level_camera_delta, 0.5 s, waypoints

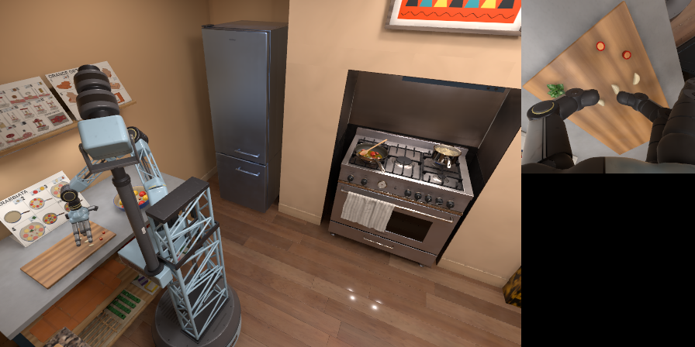R -1052 1211 1120, 5 99 -10, 43 -12 -90, 27, tips 0 -26 157, 30 125 157, 0 24 160, -30 122 159. Base. Camera 1288, 0 57 82, 100 0 0

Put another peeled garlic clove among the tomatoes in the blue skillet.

R490506461501459501499t500500500i500500500m500500500r500502498
